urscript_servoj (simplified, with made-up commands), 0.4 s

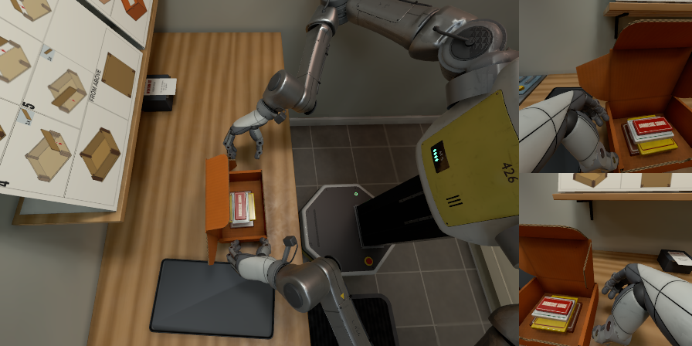R joints 47 66 -69 128 28 -50 109, 583 -149 133, 1 54 -84, 99 -13 -8, 58, tips 13 14 134, 25 88 135, 6 88 135, -11 89 131. L joints 31 49 -52 126 25 -66 97, 576 114 96, 2 -53 -85, -98 -18 9, 57, tips 13 -14 134, 25 -88 135, 6 -87 135, -11 -88 131. Torso joints 788. Base. Camera 570 160 814, -4 -34 -94, -100 4 3
right: servoj([0.8127, 1.1509, -1.2034, 2.2336, 0.4952, -0.8796, 1.8943])
right: rq_move(113)
right: set_thumb([0.013, 0.014, 0.134])
right: set_index([0.025, 0.088, 0.135])
right: set_middle([0.006, 0.088, 0.135])
right: set_ring([-0.011, 0.089, 0.131])
left: servoj([0.5380, 0.8530, -0.9042, 2.1969, 0.4285, -1.1455, 1.6871])
left: rq_move(114)
left: set_thumb([0.013, -0.014, 0.134])
left: set_index([0.025, -0.088, 0.135])
left: set_middle([0.006, -0.087, 0.135])
left: set_ring([-0.011, -0.088, 0.131])
set_torso([0.788])
set_base([0.000, 0.000, 0.0000])

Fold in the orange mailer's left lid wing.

right: servoj([0.8125, 1.0460, -1.2226, 2.2036, 0.4449, -0.9484, 1.9112])
right: set_index([0.025, 0.087, 0.135])
left: servoj([0.5245, 0.8340, -0.9196, 2.1840, 0.3848, -1.1457, 1.6905])
left: rq_move(115)
set_base([0.000, 0.000, 0.0003])
